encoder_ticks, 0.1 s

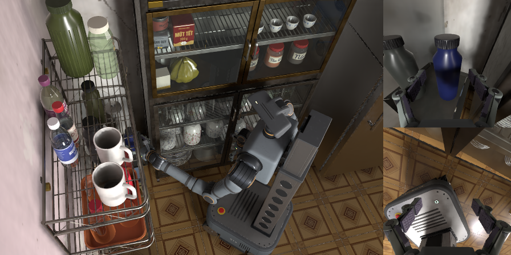R joints -41 -5 123 -4 -82 22, 214 -202 401, 0 0 -100, -42 -91 0, 106. L joints 16 3 81 41 -26 -39, 719 175 627, 94 -26 -23, -27 -96 0, 94. Torso joints 426. Camera -85 992 2326, 28 -51 -81, -85 -52 4
1582,1988,3445,2004,1119,2299,106,2229,2079,2970,2512,1758,1606,94,426

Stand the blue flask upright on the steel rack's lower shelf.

1582,1988,3445,2003,1119,2299,106,2123,2143,3154,2417,1646,1769,94,426
